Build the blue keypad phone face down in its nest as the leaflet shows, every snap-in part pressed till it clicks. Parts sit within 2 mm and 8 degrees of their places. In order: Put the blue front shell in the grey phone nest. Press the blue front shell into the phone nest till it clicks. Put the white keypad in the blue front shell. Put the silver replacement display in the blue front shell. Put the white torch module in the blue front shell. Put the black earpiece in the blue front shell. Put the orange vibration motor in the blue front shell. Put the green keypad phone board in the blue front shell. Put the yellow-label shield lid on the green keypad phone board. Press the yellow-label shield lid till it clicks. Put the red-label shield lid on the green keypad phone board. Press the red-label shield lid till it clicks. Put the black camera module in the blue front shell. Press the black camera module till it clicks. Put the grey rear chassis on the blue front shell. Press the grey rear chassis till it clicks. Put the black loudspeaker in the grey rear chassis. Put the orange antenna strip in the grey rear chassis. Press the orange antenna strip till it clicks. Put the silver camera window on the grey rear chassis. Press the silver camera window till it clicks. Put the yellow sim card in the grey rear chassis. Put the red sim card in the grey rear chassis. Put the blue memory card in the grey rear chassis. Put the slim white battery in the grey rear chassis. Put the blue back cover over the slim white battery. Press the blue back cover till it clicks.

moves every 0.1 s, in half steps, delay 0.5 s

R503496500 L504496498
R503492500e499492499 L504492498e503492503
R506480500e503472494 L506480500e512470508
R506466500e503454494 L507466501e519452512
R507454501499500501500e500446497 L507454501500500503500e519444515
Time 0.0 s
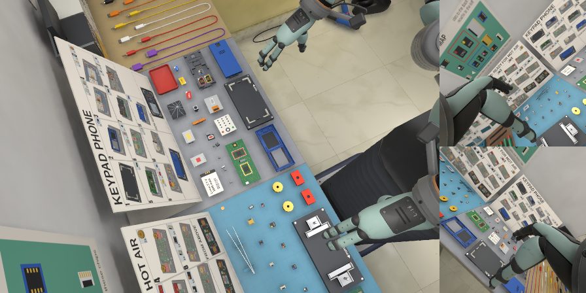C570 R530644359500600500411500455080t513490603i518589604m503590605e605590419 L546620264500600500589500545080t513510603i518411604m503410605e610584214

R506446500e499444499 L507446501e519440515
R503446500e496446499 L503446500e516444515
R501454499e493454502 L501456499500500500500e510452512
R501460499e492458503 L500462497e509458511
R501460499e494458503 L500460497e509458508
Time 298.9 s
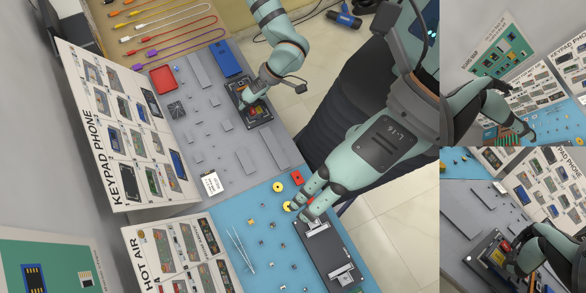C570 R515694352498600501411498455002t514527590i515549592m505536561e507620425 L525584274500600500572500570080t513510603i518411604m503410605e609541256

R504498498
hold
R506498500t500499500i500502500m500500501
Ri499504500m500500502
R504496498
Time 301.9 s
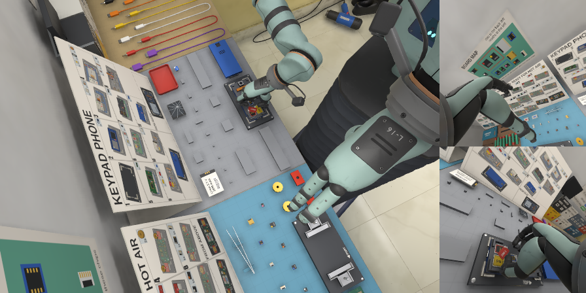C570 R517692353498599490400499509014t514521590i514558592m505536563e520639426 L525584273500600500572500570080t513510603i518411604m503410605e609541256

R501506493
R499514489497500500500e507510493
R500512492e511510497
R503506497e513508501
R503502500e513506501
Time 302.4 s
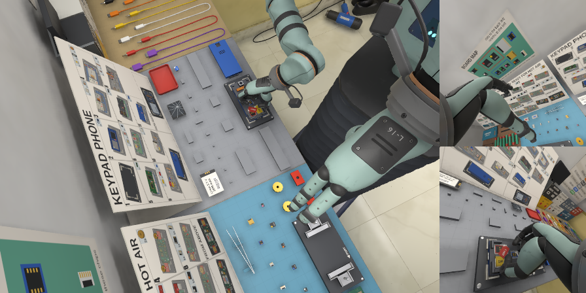C570 R517692353496599484403500523014t514521590i514558592m505536563e532648428 L525584273500600500572500570080t513510603i518411604m503410605e609541256

R503502500e513506501
Re507504501
hold
hold
Rt501505500i501495500
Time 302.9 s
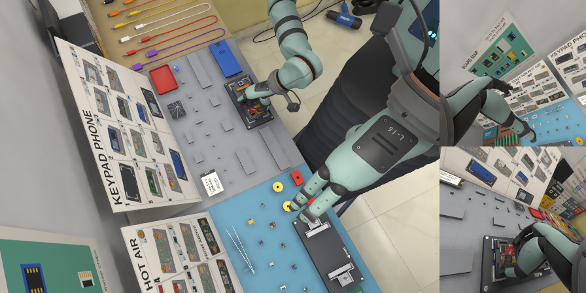C570 R517695351496598483403500523014t514521590i514558592m505536563e534650427 L525584273500600500572500570080t513510603i518411604m503410605e609541256

hold
Ri501495500
Rt500500499i500499499
Rm500500499
Rm500500498
Rt500501500
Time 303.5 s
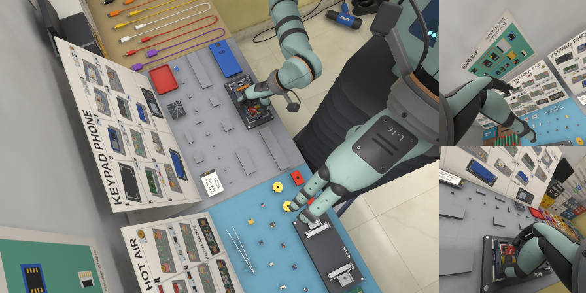C570 R517695351496598483403500523011t515522591i515555592m505536563e536651428 L525584273500600500572500570080t513510603i518411604m503410605e609541256

hold
hold
R503494500e508504500
R501486501e516508501
R501478501e517508502
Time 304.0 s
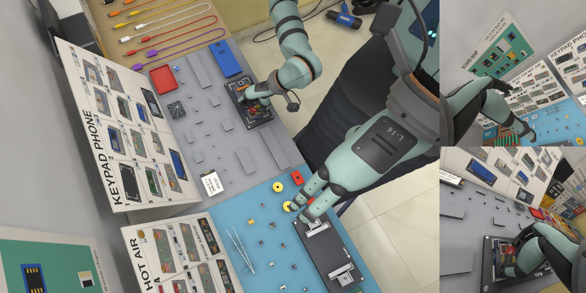C570 R517696351496598483403500523011t515522590i515555591m505536561e536651428 L525584273500600500572500570080t513510603i518411604m503410605e609541256

R500476503e514506502
R492480509500498500500e502494510
R484486515500496500500e488482516
R481490515e481476518
R480494517501498501500e478474518
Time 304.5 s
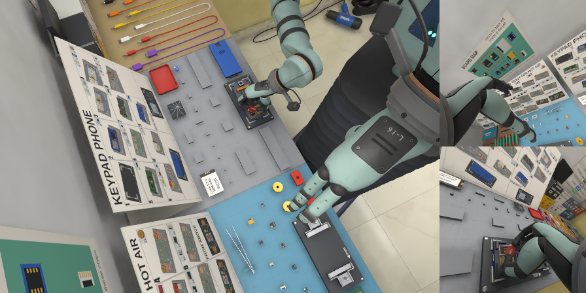C570 R516694351496599483403500523011t515522591i515555591m505536561e538651428 L525584273500600500572500570080t513510603i518411604m503410605e609541256

R477496520501496501500e476470521
R474496522e476464524
R467496527499496501500
R460496532500494500500
R458498537500492500500
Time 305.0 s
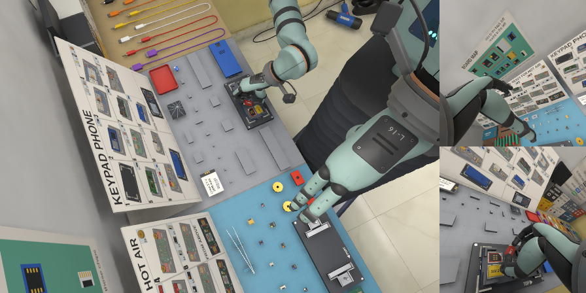C570 R512690355497598483402500521011t515522591i515555591m505536561e537649431 L525584273500600500572500570080t513510603i518411604m503410605e609541256

R454496539500492500500
R454496539500494500500e474432525
R454496539500494500500e476432521
R452496538500494500500e481438518
R455498538500494500500e485444513
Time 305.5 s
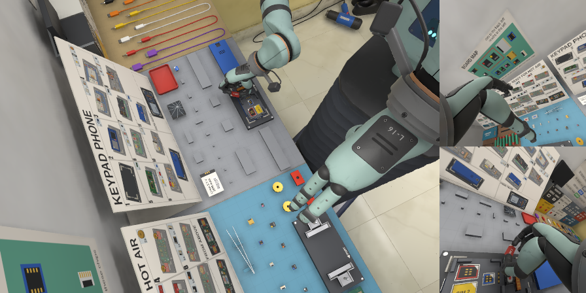C570 R503690362497599483401500517011t515522591i515555591m505536561e530637438 L525584273500600500572500570080t513510603i518411604m503410605e609541256

R459500533500494503500
R463502531500494503500
R473512524500496500500
R481522518500496500500
R491522510
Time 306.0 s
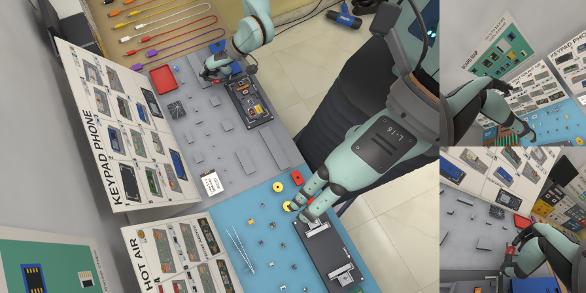C570 R489691373499599483401501510011t515522590i515555591m505536561e524619445 L525584273500600500572500570080t513510603i518411604m503410605e609541256

R499514504
R503506500
hold
hold
hold
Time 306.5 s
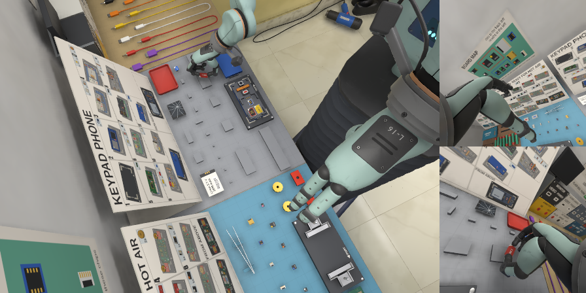C570 R481695380499598483400500505011t515522590i515555591m505536561e523612447 L525584274500600500572500570080t513510603i518411604m503410605e610541256

R503502500496498499500
R503508500493496499500
R501508501494498500500
R501504501m500500499
Rm500500499
Rt500499500i500501500m500500501
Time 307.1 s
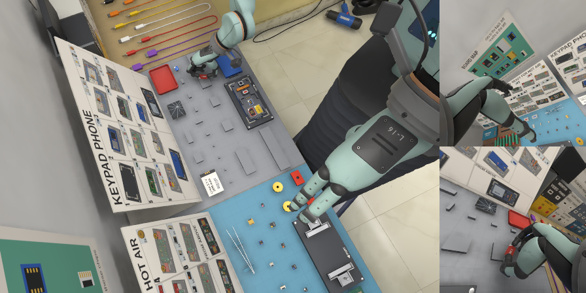C570 R481697380499598483400500505011t515522590i515555591m505536561e523614447 L525584273500600500572500570080t513510603i518411604m503410605e610541256

Rt500498500i500502500m500500501
Rt500497500i500503500
Rt500498500
R503496500m500500501
R503490503
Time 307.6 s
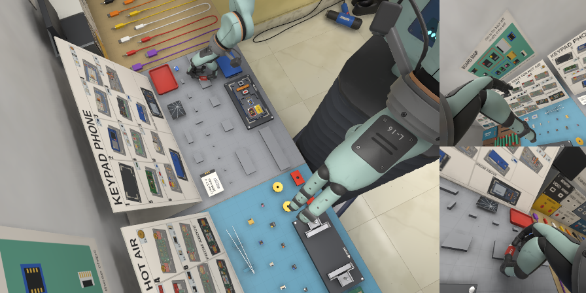C570 R481699380500598479400501504011t515522590i515556591m505536560e524615447 L525584274500600500572500570080t513510603i518411604m503410605e609541256

R503486508
R503484511
R503486511
R503490508
Rm500500501
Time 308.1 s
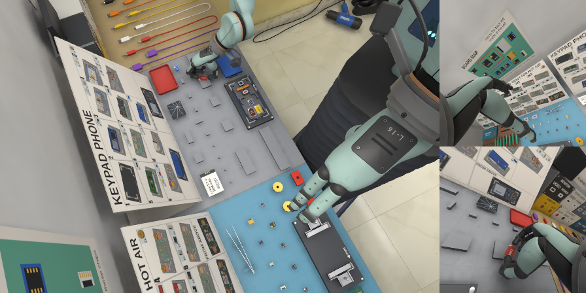C570 R481699380500598479400501504015t515519590i515558591m505536561e524615447 L525584273500600500572500570080t513510603i518411604m503410605e609541256

hold
hold
R500498500500484500500t500505500i500495500
R499496499500468500500
R497496497501452501500
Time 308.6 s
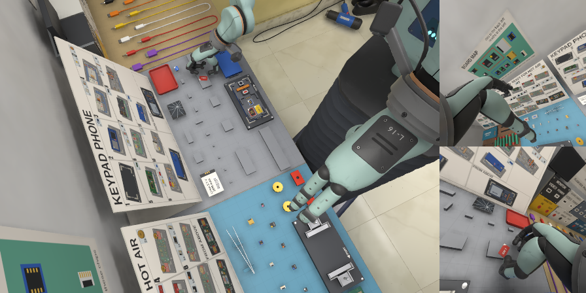C570 R481696382500598479400501504015t515519590i514559591m505536562e524611449 L525584274500600500572500570080t513510603i518411604m503410605e610541256

R496496496501438501500t500502500
R494496495503432500500
R494496495500432500500t499498500i500499500m500500499
R494494495500432500500t500499500m500501500
R494494495501432501500m500500499
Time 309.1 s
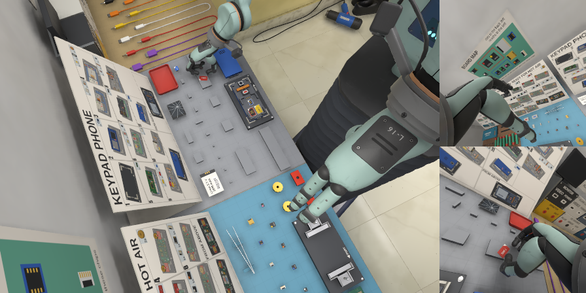C570 R480696382503598479401501487009t515523591i515554592m505536563e523608449 L525584273500600500572500570080t513510603i518411604m503410605e609541256

R494494495500432503500t500501500m500500499
R494494497500434500500m500500501e467490462 Le499500501
R497494497500434500500t500502500m500500501
R499496499501434501500
R497496497501448501500
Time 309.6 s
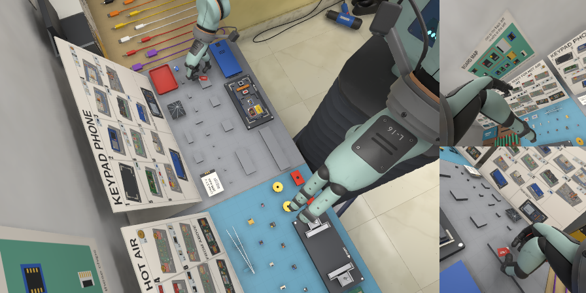C570 R479696381513598487428500430009t514523591i515553592m505537562e515598443 L525584274500600500572500570080t513510603i518411604m503410605e610541256

R500496497500464500500
R501496499500482500500
hold
hold
R503496500500500500500
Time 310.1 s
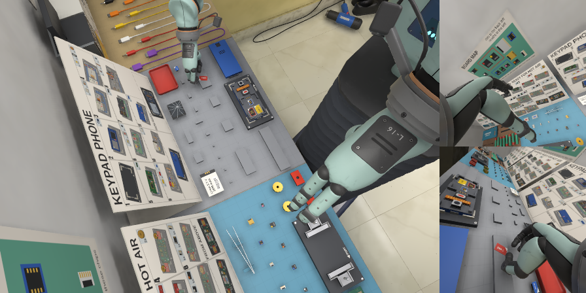C570 R477696380517599497482500402007t514525591i515553592m505536562e507596434 L525584274500600500572500570080t513510603i518411604m503410605e610541256

hold
R503498500
R510504498
R517510499
R514510499
R506506500
R503502500
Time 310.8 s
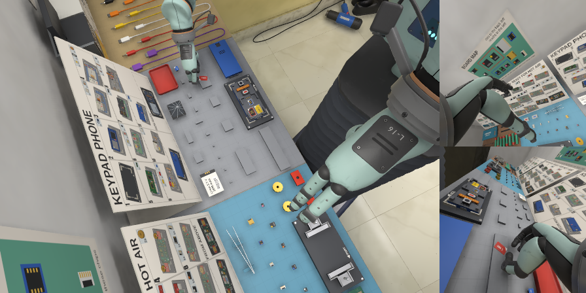C570 R476696380517598499494500400006t514526591i515553592m505536562e506598432 L525584274500600500572500570080t513510603i518411604m503410605e610541256

R503500500
R503500500t500501500i500497500
Rt500503500i500495500
hold
Rt500503500i500495500
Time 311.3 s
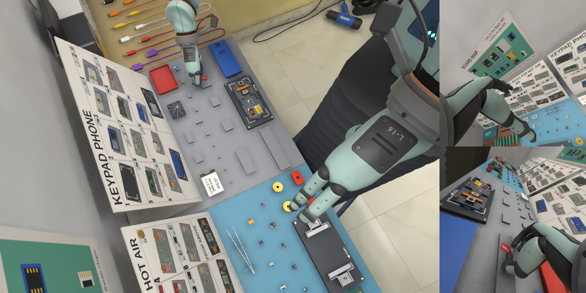C570 R478699380518598499494500400006t514526591i515553592m505536562e506599432 L525584274500600500572500570080t513510603i518411604m503410605e610541256

Rt500499499i500499499m500500499
hold
Rm500500498
Rt500501500
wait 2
R503492500
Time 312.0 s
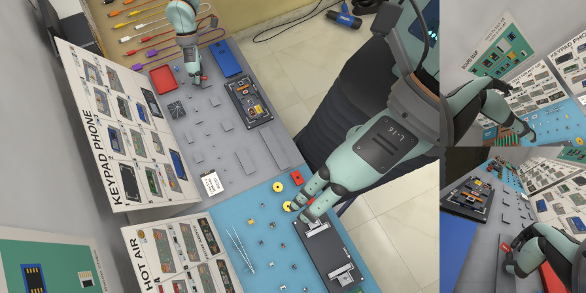C570 R478699380517598499494500400004t514526591i515550592m505536562e506600432 L525584273500600500572500570080t513510603i518411604m503410605e610541256

R503484500
R503476500i500499500
R503470500501502501500
R506464497500504500500
R510462495500506500500
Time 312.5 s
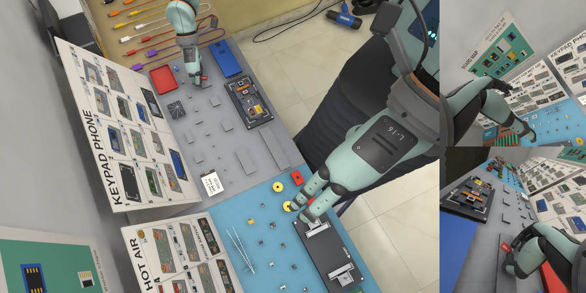C570 R479699380517598499494500400004t515526590i515550591m506536560e506600432 L525584274500600500572500570080t513510603i518411604m503410605e610541256

R517470491500512500500
R522480485500516500500
R523488483500516500500
R525492485499518499500i500499500
R525496485499518499500
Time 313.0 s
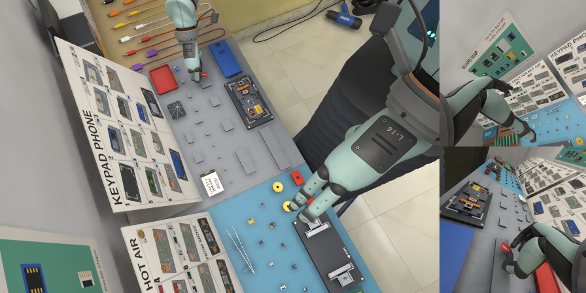C570 R479693380517599499492500400004t515526590i515550591m506536560e506594433 L525584273500600500572500570080t513510603i518411604m503410605e610541256

R523496483500518500500
R523496483500518500500t500501500
R525496485500518500500i500498499
R525498485500518500500
R525498485500518500500
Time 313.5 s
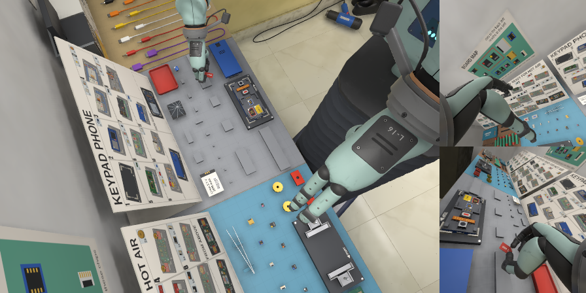C570 R484689376517598496478500402004t515526590i515550592m506536560e508589435 L525584273500600500572500570080t513510603i518411604m503410605e610541256

R525496485500518500500
R523496483499518501500
R523496483499516501500i500499500
R525496485500516500500
R526496483500518500500
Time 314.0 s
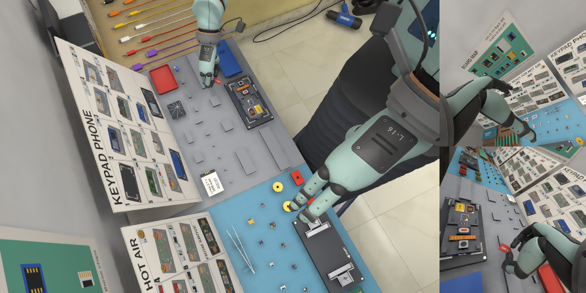C570 R490689371516598494461500408004t515526590i515549592m506536560e509588436 L525584273500600500572500570080t513510603i518411604m503410605e610541256

R525498482500518500500t500502499
R523498483500518500500
R525496485500518500500i500498499
R525496485500518500500
R523498483500518500500t500501500
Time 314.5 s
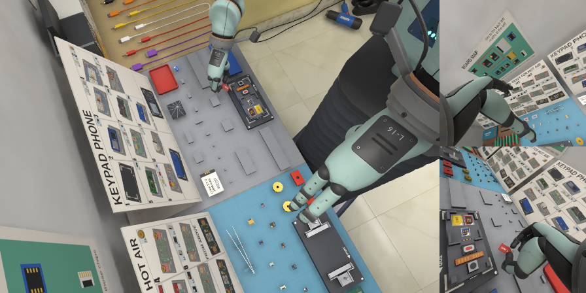C570 R496689367515598491446500416004t515526590i515549592m506536560e509589436 L525584274500600500572500570080t513510603i518411604m503410605e610541256

R523498483501518501500
R525496485501518501500
R525496485499518501500
R526496483499518501500
R523498483500518500500
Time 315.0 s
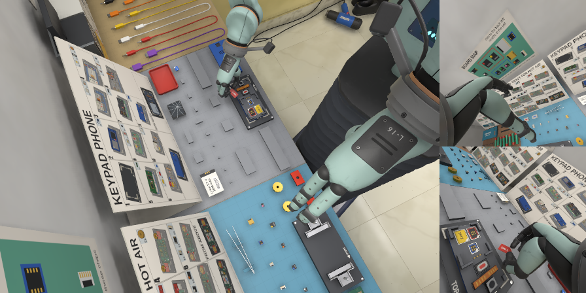C570 R502689362513598488432500427004t515526590i515549592m506536560e509593436 L525584273500600500572500570080t513510603i518411604m503410605e610541256

R523498483500518500500
R525498485500518500500e497534486
R525500485500518500500
R525504485500516500500
R522508485501514501500
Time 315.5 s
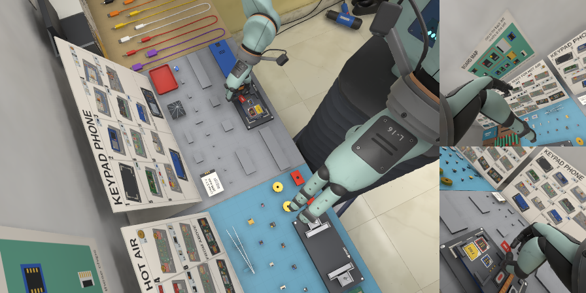C570 R507689357510598486420500440003t515526590i515549592m506536560e508600435 L525584273500600500572500570080t513510603i518411604m503410605e610541256

R517512491501510501500
R510512495500506500500
hold
hold
R503498500
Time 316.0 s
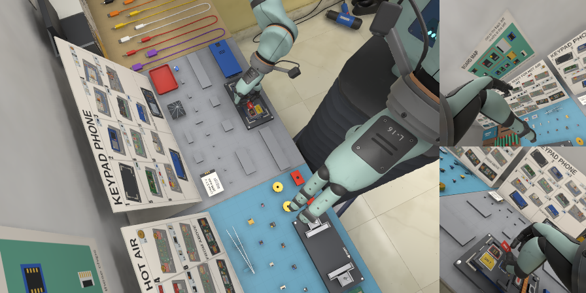C570 R513689353509598484411500454003t515526590i515549592m506536560e508610432 L525584273500600500572500570080t513510603i518411604m503410605e610541256

hold
R503496500501500501500
R503498500510498507500
R503500497520494510500
R504500496532488515500
R504502496539486522500
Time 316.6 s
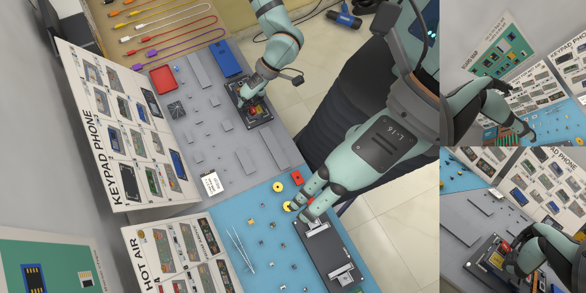C570 R515692351508598484409500459003t515526590i515549592m506536560e509616430 L525584274500600500572500570080t513510603i518411604m503410605e609541256

R504502496533488520500t500502500i500499500e495540458
R503500497525492514500
R503500500
R503500500i500498499
R501500501501500501500
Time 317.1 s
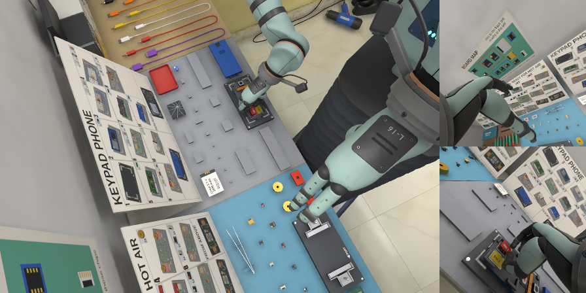C570 R515693352498600503412500453003t515527590i515548592m506536560e508621426 L525584274500600500572500570080t513510603i518411604m503410605e610541256

R503500500
hold
R504498498
Ri500500499
R506496500t500499500i500503500m500500501
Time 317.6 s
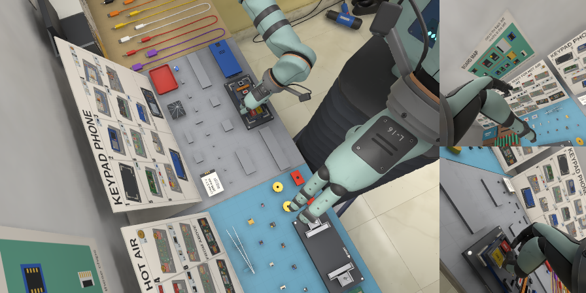C570 R515694352489598518414500449002t515527591i515548592m506536560e507628420 L525584273500600500572500570080t513510603i518411604m503410605e609541256

Ri499504500m500500502
hold
R503498497t500499500i500502500
Ri500501500
R503496497
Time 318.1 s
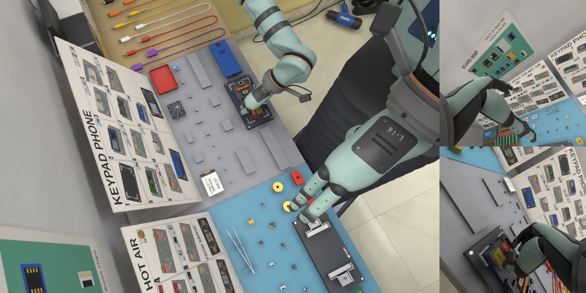C570 R515694351489598518414500449002t515528591i515548591m506536560e508628419 L525584273500600500572500570080t513510603i518411604m503410605e609541256

hold
R500490500i500501500
R499482501
R499480507
R499482510
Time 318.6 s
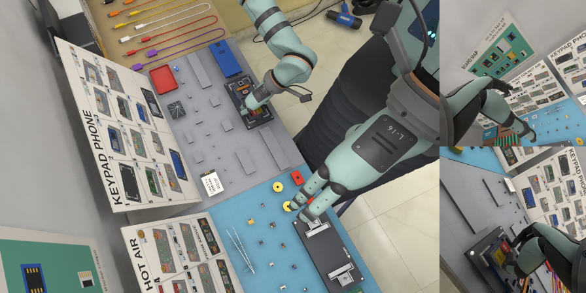C570 R515694351489598518414500449005t514526591i515552591m506536562e508629419 L525584274500600500572500570080t513510603i518411604m503410605e609541256

R499488507t501500499
hold
hold
hold
R501504499489498498500t500499500i500501500
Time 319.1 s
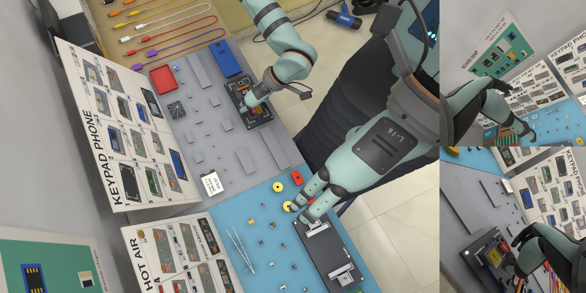C570 R515691352489598518414500449006t514526591i515553591m506536562e507627420 L525584273500600500572500570080t513510603i518411604m503410605e610541256

R501512499477496493500
R503514500476494491500t499499500
R503512500480494492500
R501508499487498496500
R501504499t500500501
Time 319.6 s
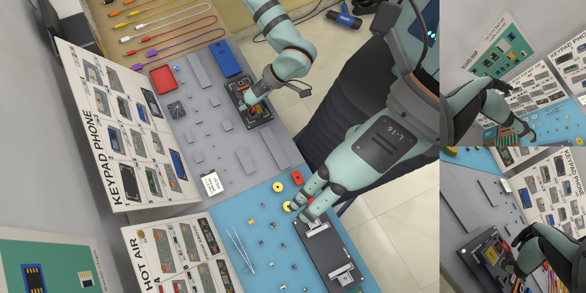C570 R514691352489598517414500449006t515526590i515553591m506536562e507626421 L525584273500600500572500570080t513510603i518411604m503410605e609541256

R503502500499500499500
R503500500
hold
R503498500
R503498500500492500500
